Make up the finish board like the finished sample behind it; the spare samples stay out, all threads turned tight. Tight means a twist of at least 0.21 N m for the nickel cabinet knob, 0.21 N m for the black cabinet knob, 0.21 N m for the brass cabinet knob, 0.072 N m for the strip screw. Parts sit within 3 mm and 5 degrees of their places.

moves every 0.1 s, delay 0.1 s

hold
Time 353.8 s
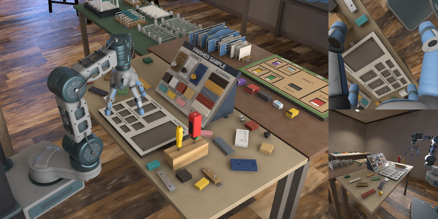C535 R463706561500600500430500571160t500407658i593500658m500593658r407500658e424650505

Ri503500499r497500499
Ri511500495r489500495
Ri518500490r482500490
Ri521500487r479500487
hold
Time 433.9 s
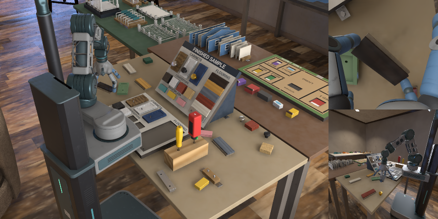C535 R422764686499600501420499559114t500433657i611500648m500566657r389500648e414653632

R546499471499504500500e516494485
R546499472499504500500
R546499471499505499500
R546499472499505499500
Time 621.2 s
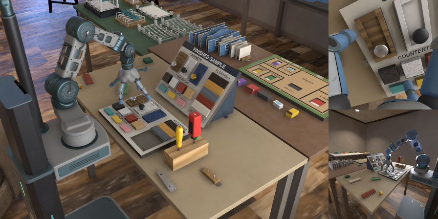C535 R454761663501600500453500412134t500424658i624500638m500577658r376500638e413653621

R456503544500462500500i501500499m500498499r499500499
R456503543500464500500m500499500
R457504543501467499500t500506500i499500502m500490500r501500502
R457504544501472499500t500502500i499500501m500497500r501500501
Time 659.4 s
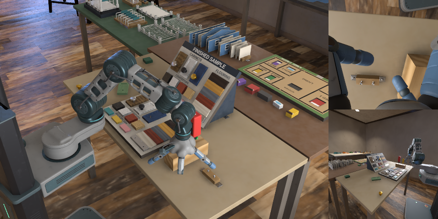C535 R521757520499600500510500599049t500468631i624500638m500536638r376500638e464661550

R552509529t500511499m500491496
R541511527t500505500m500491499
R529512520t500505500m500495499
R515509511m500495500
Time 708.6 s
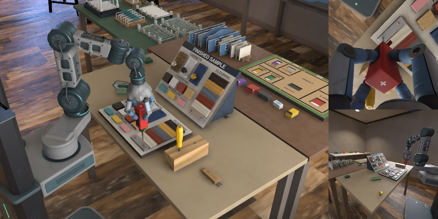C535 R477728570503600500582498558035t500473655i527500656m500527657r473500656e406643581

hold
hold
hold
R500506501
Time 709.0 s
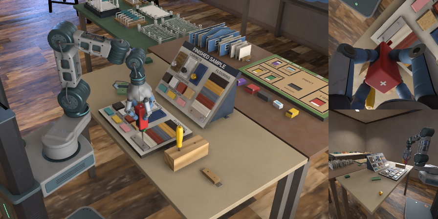C535 R477728570503600500582498558035t500473656i527500656m500527657r473500656e406643581

hold
R500506500
hold
hold
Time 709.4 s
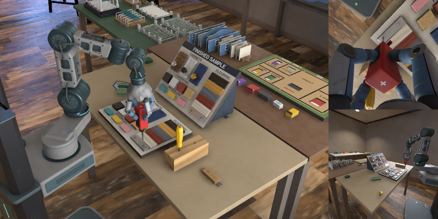C535 R477728570503600500582498558035t500473656i527500656m500527657r473500656e406643581

hold
Ri467501480r534501480
hold
R499506501
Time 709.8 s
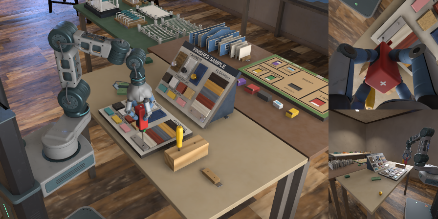C535 R477728570503600500582498558035t500473656i527500656m500527657r473500656e407643581

hold
R500506500
R500506500
hold
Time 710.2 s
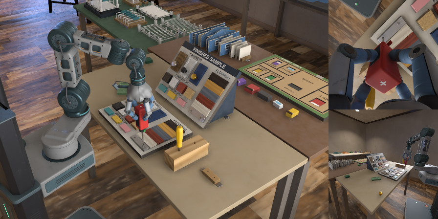C535 R477728570503600500582498558035t500473656i527500656m500527657r473500656e406643581

Ri467501481r534501480
Ri467501481r534501480
Ri467501481r534501480
Ri467501481r534501480
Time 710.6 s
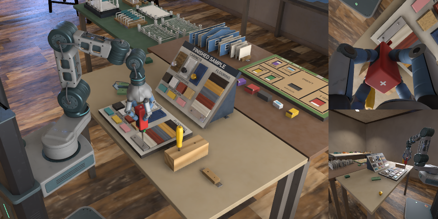C535 R477729570503600500581498558035t500473656i527500656m500527657r473500656e406643581

Ri467501481r534501480
Ri467501481r534501480
R500506500i467501480m500465478r534501479
Ri467501480r534501479
Ri467501481r534501480
Ri467501481r534501480
Ri467501481r534501480
Ri467501481r534501480
Ri467501481r534501480
Ri467501481r534501480
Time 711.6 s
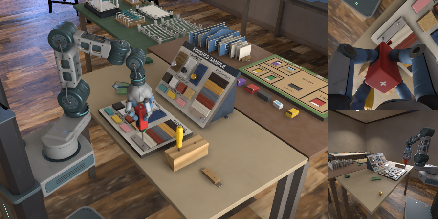C535 R477729570503600500581498559035t500473656i527500656m500527657r473500656e406643581

Ri467501481r534501480
Ri467501481r534501480
Ri467501481r534501480
Ri467501481r534501480
Ri467501481r534501480
R500505500i467501481r534501480
R500501500i467501481r534501480
R503495501i467501481r534501480
R514487502i467501481r534501480
R528479504i467501480m499465478r534501479
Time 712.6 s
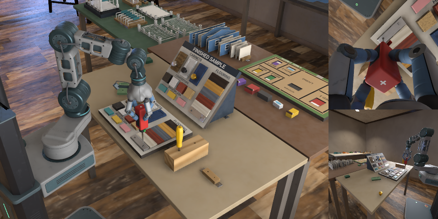C535 R477728571502600500581499559036t500473656i527500656m500527657r473500656e407643581

R545475505t500522489i467500480m500466480r533500480
R552483506
R557490507
R557491505
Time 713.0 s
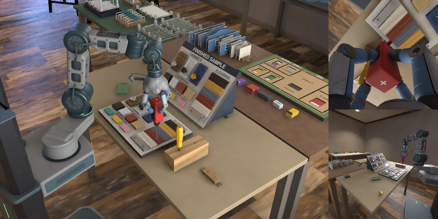C535 R496720573502600500582499558035t500473656i527500656m500527657r473500656e421644578

R556490502
R556491496
R553491486
R547492477
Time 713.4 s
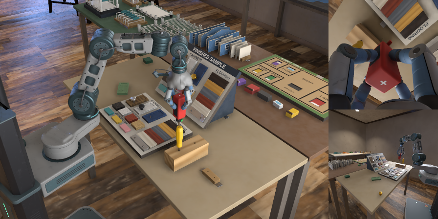C535 R520717573502600500582499558035t500473656i527500656m500527657r473500656e444649575

R536496474
R523500479
R510500489
hold
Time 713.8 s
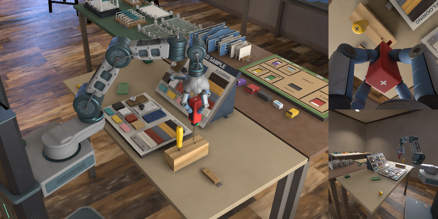C535 R534715564502600500582498558035t500473656i527500656m500527657r473500656e460654569

hold
hold
R500502500
R500505500500501499500
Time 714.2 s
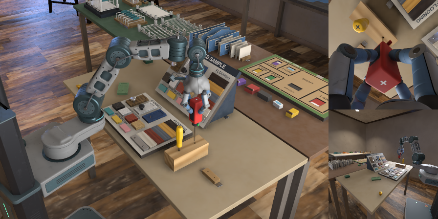C535 R534715564503600500582498558035t500473656i527500656m500527657r473500656e460654568

R500506500
R499505500
R499506500
R500506500
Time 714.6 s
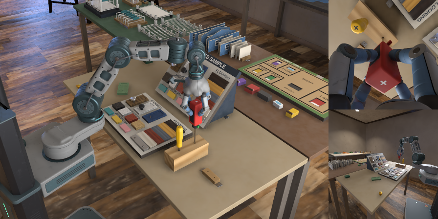C535 R534718564503600500582497557035t500473656i527500656m500527657r473500656e460654569

R500504500
hold
hold
hold
R500510500
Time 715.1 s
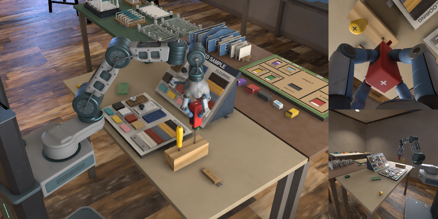C535 R534720564503600500582497557035t500473656i527500656m500527657r473500656e460654569

R500521500
R499531500e503507503
R501529500e504507503
R499518500500500500500e502505502
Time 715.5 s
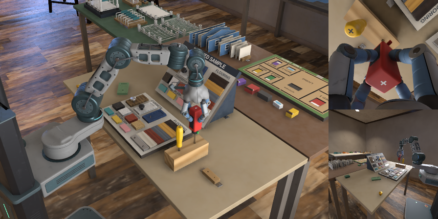C535 R534728564503600500582497557035t500473656i527500656m500527657r473500656e460656569

R499510500
R500505500
R500501500
hold
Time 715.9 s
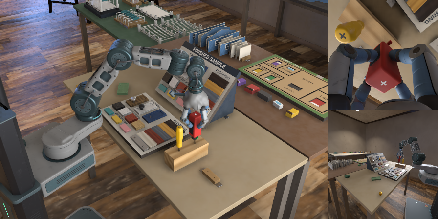C535 R534734564503600500582497557035t500473656i527500656m500527657r473500656e461657570

hold
Rt500511496i482500492m500482492r518500492
Rt500499500i501500500m500499500r501500500
Rt500498500i502500500m500502500r498500500
R500500500t500496500i504500500m500504500r496500500
Rt500495500i506500500m500506500r494500500
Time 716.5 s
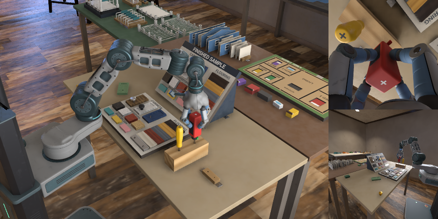C535 R534734564503600500582497557039t500471656i529500657m500529657r471500657e461657570

Rt500493501i506500500m500507500r493500500
Rt500496501m500505500r495500500
Rt500498501
hold
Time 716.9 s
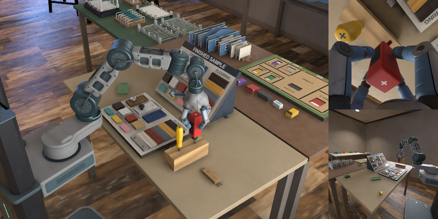C535 R534734564503600500582497557052t500465657i535500657m500536657r464500657e461657570

Rt500499500
R500495500
R500487500
R500475500
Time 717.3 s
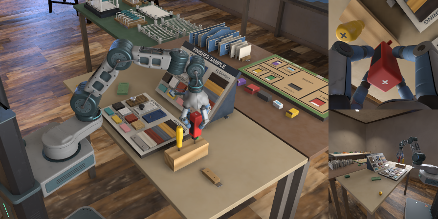C535 R534732564503600500582497557054t500464657i536500657m500536657r464500657e461657570

R500462500
R491460508
R474471523
R460484538500499500500
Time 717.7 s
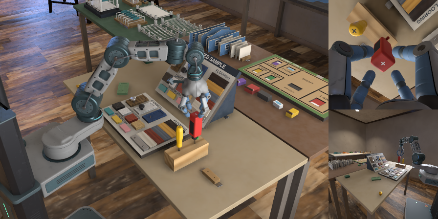C535 R531718566503600500582497557054t500463657i536500657m500536657r463500657e458654570

R453493545500498501500
R451498544
R451501544500499501500
R451503545
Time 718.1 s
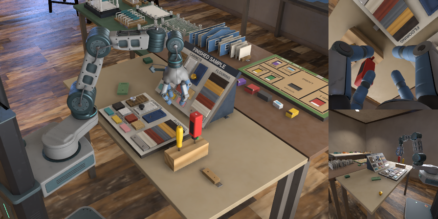C535 R511715584503600500581497558054t500463657i536500657m500536657r463500657e440648578

R452505545500499501500
R453508545500498501500
R452511545500498501500
R452514544500498501500
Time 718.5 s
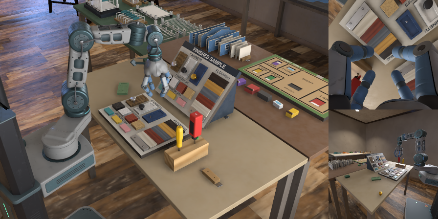C535 R491718604503600500580498560054t500463657i536500657m500536657r463500657e421645584

R453516543500498501500
R454517543e473500510
R454518543500498501500e476501511
R453519543
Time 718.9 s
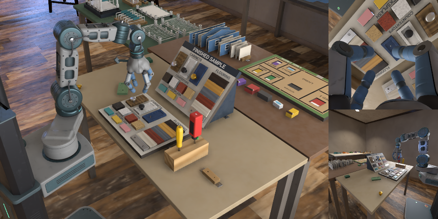C535 R470725622502600500579498562054t500463657i536500657m500536657r463500657e408644588

R454519543501498501500
R454519543501498501500
R453519543501498500500
R453519543500498500500
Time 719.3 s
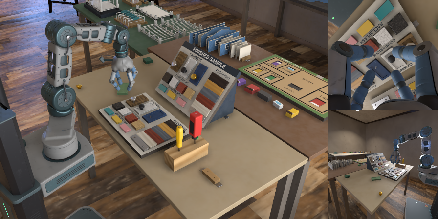C535 R450734640501600500577499564054t500463657i536500657m500536657r463500657e401645593

R454518543500498501500
R455518543501498501500
R454519543501498501500
R453519543501498500500
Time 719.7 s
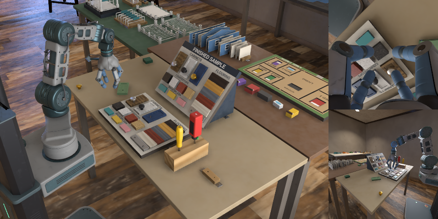C535 R430742659501600500575500566054t500463657i536500657m500536657r463500657e396647601

R453519543501498500500
R454519543501498500500e485518530
R455519543501498501500e484521531
R454519544
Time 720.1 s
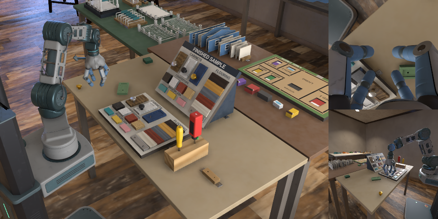C535 R410750677501600499573500568054t500463657i536500657m500536657r463500657e391653613

R454518544501499501500
R454519543501498500500
R455520543
R459520539
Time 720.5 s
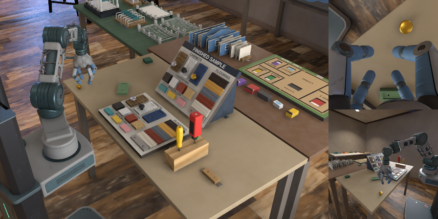C535 R390758696501600499572500569054t500463657i536500657m500536657r463500657e384665627

R469520531501499501500
R481516520
R493507509
hold
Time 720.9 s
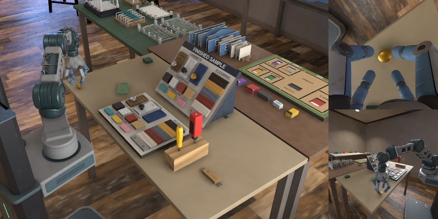C535 R377766707500600499571500570054t500463657i536500657m500536657r464500657e379678638

R502499500
hold
hold
R501506500t500504500i497500500m500496500r504500500
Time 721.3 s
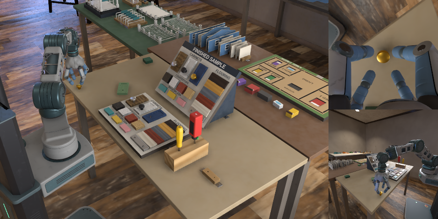C535 R377766707500600500571500570054t500463657i536500657m500536657r463500657e379678638

R502513500
R502517500i497500501
R501515500i498500500m500497500
R500512500t500506498i491500497m500491497r509500497
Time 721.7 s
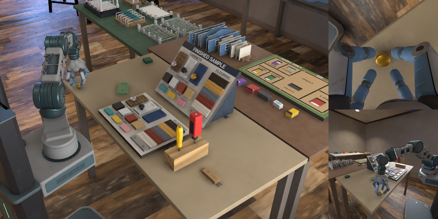C535 R378771707500600500571500570047t500467657i533500657m500533657r467500657e379680639

R500509500t500502499i496500499m500497499r503500499
Rt500506498i491500497m500491497r509500497
Rt500497502i504500502m500504502r496500502
hold
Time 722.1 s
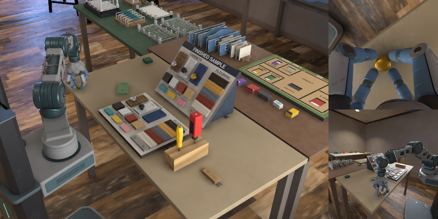C535 R378774707500600500571500570035t500472656i526500655m500526655r473500655e379682640

hold
R500500500t500505500i496500501m500496501r503500501
Rt500513499i489500500m500489500r511500500
Rt500513500i488500500m500488500
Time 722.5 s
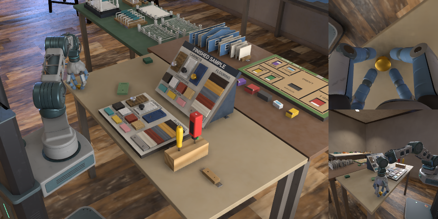C535 R378774707500600500571500570039t500471658i529500658m500529658r470500657e379682640

Rt500502499i497500499m500497499r503500499
Rt500504497i493500496m500491495r508500496
Rt500509494i485500492m500483491r515500492
R500499500t500512493i481500490m500480489r519500490
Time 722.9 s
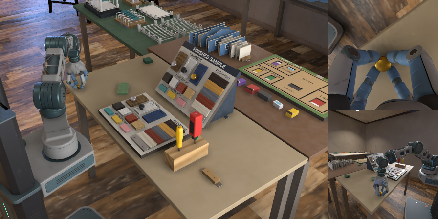C535 R378774707500600500571500570026t500478656i522500657m500523657r477500657e379682640

R500494500t500511494i483500491m500481490r518500491
R502487498t500511495
R509477491500496500500
R519471482500490500500
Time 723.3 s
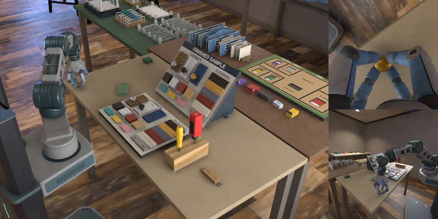C535 R379771706500600500571500571024t500479655i521500656m500522656r478500656e379681639

R532476470500483500500e511466476
R542486460500476500500
R545494455499470500500
R547497455499467500500
